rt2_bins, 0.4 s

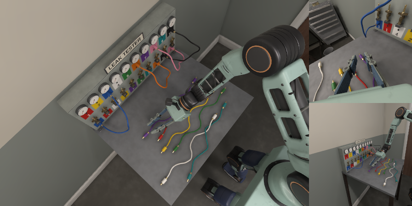R 528 116 74, 33 76 -56, 92 -39 1, 29. Base. Camera 319 224 938, 30 -21 -93, -75 -65 -10

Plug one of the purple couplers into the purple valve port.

0 128 130 124 128 128 129 201 128 128 128
